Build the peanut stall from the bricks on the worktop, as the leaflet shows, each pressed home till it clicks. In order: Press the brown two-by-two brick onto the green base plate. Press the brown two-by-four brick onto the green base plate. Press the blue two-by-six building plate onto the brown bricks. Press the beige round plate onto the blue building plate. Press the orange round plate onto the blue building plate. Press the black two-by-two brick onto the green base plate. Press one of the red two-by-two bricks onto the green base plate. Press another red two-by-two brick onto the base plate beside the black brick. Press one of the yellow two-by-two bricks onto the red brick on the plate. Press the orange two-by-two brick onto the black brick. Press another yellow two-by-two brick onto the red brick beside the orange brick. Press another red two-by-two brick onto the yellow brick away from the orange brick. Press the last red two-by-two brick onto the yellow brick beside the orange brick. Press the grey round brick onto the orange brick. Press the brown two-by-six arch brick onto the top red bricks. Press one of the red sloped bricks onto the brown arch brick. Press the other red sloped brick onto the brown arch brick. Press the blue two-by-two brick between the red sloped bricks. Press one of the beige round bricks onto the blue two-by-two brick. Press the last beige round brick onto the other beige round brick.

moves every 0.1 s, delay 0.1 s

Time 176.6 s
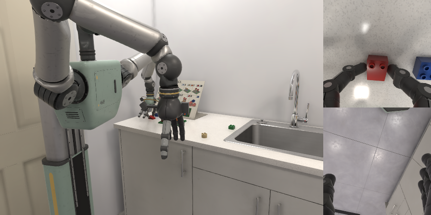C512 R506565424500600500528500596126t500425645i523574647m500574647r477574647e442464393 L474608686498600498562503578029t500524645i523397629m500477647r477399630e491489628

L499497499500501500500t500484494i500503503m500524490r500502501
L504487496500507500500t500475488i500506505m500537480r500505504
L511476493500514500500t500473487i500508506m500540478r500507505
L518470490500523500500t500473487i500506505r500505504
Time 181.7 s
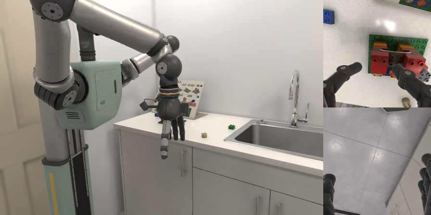C512 R506565424500600500528500596126t500425645i523574647m500574647r477574647e442464393 L507580671496600503585505448047t500533645i523404635m500468646r477405636e512483597

L473509537499503499500i500496497r500495496
L473519538499503499500e480514540
L475525535500504499500e481518537
L476528532501504499500i500498498e481521535
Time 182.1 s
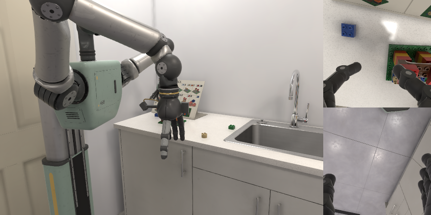C512 R506565425500600500528500596126t500425645i523574647m500574647r477574647e442464393 L497583685496600502583504444048t500534645i523399631m500468646r477398629e504486612

L478530529501503499500
L481530526500502499500
L486527518
L492521509501501500500
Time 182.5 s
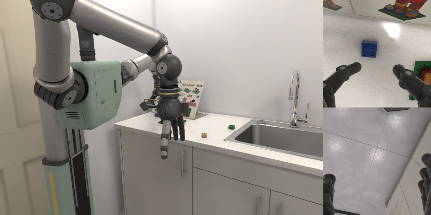C512 R506565424500600500528500596126t500425645i523574647m500574647r477574647e442464393 L488596699497600501580503440048t500534645i523399631m500468646r477398629e495496628

L496511502
L499502499
hold
hold
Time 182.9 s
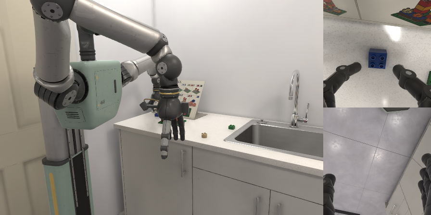C512 R506565425500600500528500596126t500425645i523574647m500574647r477574647e442464393 L486602701497600502579503439048t500534645i523399631m500468646r477398629e494500630

L499506501500499500500t500498500i500498498m500501500
L500513502t500495500m500505500
L499513501
L500509499t500495500m500505500
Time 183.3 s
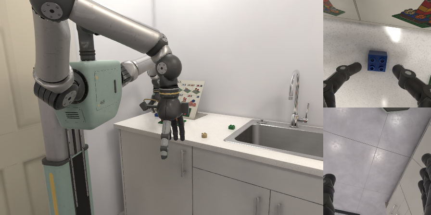C512 R506565424500600500528500596126t500425645i523574647m500574647r477574647e442464393 L486605702497600502580503440045t500532645i523400631m500469646r477398629e493502631

L499505499t500495500m500505500
Lt500495500m500504500
Lt500495500m500504500
L499499499t500495500m500504500
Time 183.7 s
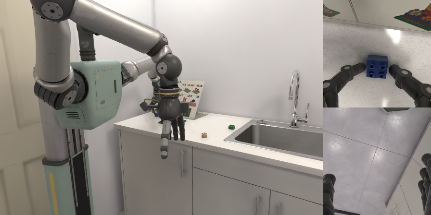C512 R506565424500600500528500596126t500425645i523574647m500574647r477574647e442464393 L486608702497600502580503440034t500527645i523400631m500475646r477398629e493504632

Lt500495500m500504500
Lt500496499i500498498m500506499
L499497498t500486495i500501500m500522492r500503502
L502485495500505499500t500476489i500503503m500536482r500506505
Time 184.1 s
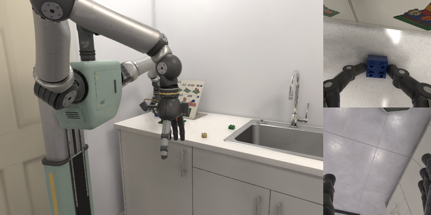C512 R506565425500600500528500596126t500425645i523574647m500574647r477574647e442464393 L487608702497600502580503440028t500523645i523400632m500478647r477398630e493503632

L506471490500511499500t500473487i500505504m500539478r500506505
L512462481500521500500t500472487i500505504m500540478r500506505
L518460473500529500500i500506504r500506505
L521463469500533500500t500473488i500505504r500507505
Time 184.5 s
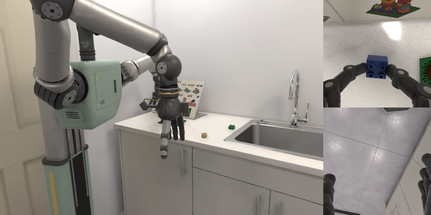C512 R506565425500600500528500596126t500425645i523574647m500574647r477574647e442464393 L491596696498600502564503423025t500521644i523406637m500479646r477405635e498498626

L522466468500536500500i500504503r500506504e521480466
L522469468500536500500i500504503e515475466
L521471469500535500500i500502501r500504502e510474468
L521474469500536500500r500504502e510479468
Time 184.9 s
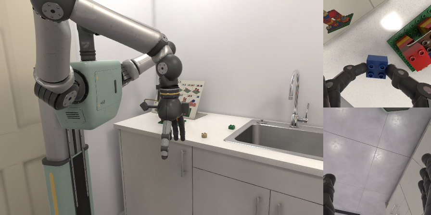C512 R506565424500600500528500596126t500425645i523574647m500574647r477574647e442464393 L501582682500600503517503401025t500521644i523411640m500479646r477412640e508490611

L521478468499536500500r500504502e507480469
L522487468499536500500i500497498r500505503e509489471
L521496470500534500500e510495474
L515509479500524500500e507498483
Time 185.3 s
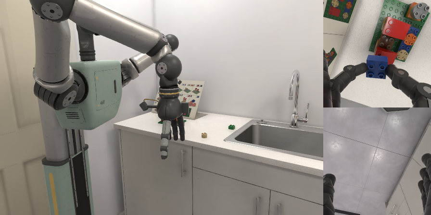C512 R506565424500600500528500596126t500425645i523574647m500574647r477574647e442464393 L511575669501600503464503407025t500521644i523416643m500479646r477417643e511482597

L507516490499512500500e504503495
L501514497e503506500
L499507499
hold
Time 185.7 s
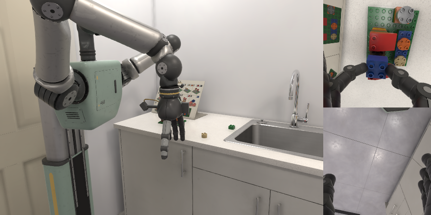C512 R506565425500600500528500596126t500425645i523574647m500574647r477574647e442464393 L514581665501600502449502414025t500521644i523415642m500479646r477419644e514483593

hold
hold
hold
L499502499502500500500
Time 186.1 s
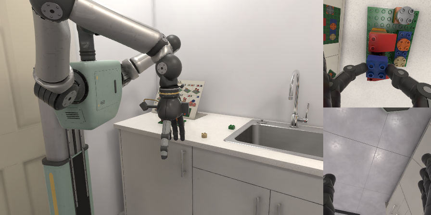C512 R506565424500600500528500596126t500425645i523574647m500574647r477574647e442464393 L514581665501600502449502414025t500521644i523414642m500479646r477419644e514483593

L500505499
L500505498
L499503499501500500500
L499503499
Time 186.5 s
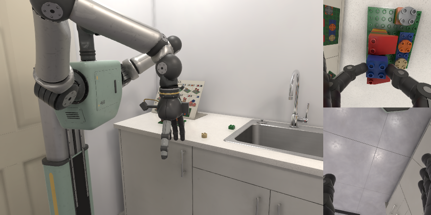C512 R506565425500600500528500596126t500425645i523574647m500574647r477574647e442464393 L515583664501600503449503414025t500521644i523414642m500479646r477419644e515484592

L499504499
L499503500
L499501500
hold
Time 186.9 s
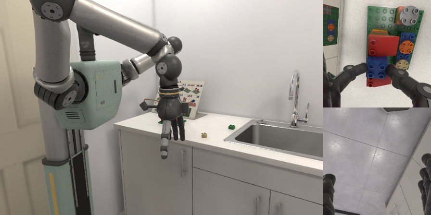C512 R506565425500600500528500596126t500425645i523574647m500574647r477574647e442464393 L515585665501600504449504414025t500521644i523414642m500479646r477419644e516486592

hold
hold
L498501499
L498504499
L499504499
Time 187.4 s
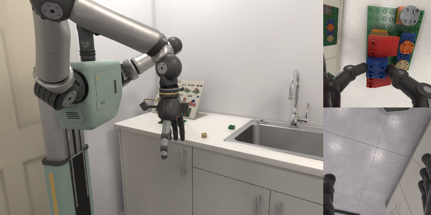C512 R506565424500600500528500596126t500425645i523574647m500574647r477574647e442464393 L514585664501600504449504414025t500521644i523414642m500479646r477419644e516486592

L499503500
L499502500
L498503499500500499500
L498505499
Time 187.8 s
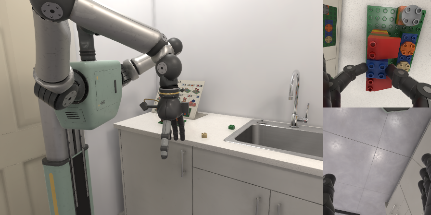C512 R506565424500600500528500596126t500425645i523574647m500574647r477574647e442464393 L515587665501600504449504414025t500521644i523414642m500479646r477419644e516487592

L498508499
L499509499
L499508499500500500500
hold
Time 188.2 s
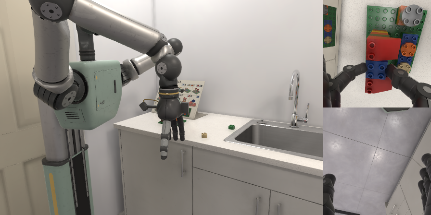C512 R506565424500600500528500596126t500425645i523574647m500574647r477574647e442464393 L515588664502600504449505414024t500521644i523414642m500478646r477419644e517488593

hold
L499505500
L499502500
L499502500
hold
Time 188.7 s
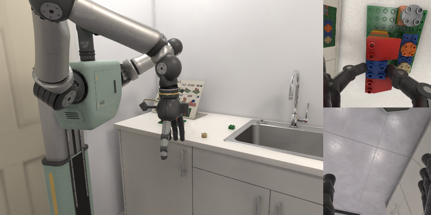C512 R506565424500600500528500596126t500425645i523574647m500574647r477574647e442464393 L515588664502600505449505414024t500520644i523414642m500478646r477419644e517488592

hold
L499501500t500480492i500498499m500532486
Lt500493498i500499500m500512497
Lt500501500m500500501
L499500499i500501500m500499500
hold
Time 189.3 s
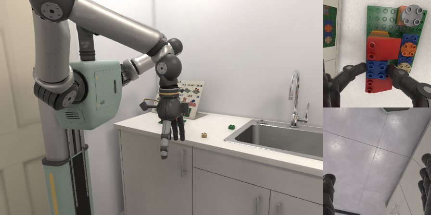C512 R506565424500600500528500596126t500425645i523574647m500574647r477574647e442464393 L515588664502600504449505414027t500522644i523414642m500477647r477419644e517488592

L499499500t500501500m500500499
L498494500t500503500i500496497m500498500r500499499
L499488498t500508500i500494496m500494500r500492495
L503483490500502500500t500511500i500488492m500492500r500487492
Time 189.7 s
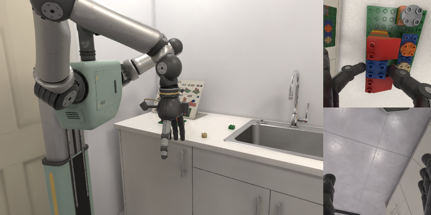C512 R506565425500600500528500596126t500425645i523574647m500574647r477574647e442464393 L515587665502600504449505414031t500524644i523419645m500475647r477419644e516487592

L508481479500504500500t500508501i500482488m500494500r500487491e501487478
L513486466500507500500i500485490r500488491
L519493455500509500500r500490493
L521500451500510500500t500501500
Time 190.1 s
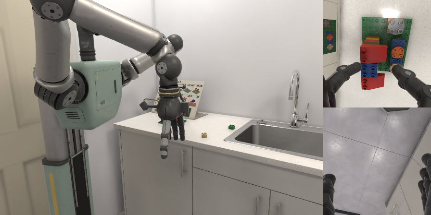C512 R506565425500600500528500596126t500425645i523574647m500574647r477574647e442464393 L518581656502600504444505418047t500533645i523406637m500468647r477405635e517483583

L521504450499510501500i500494495r500496497
L520505452499510500500e504502457
L520507452499510500500r500499499e501501458
L520508452500510500500i500498498
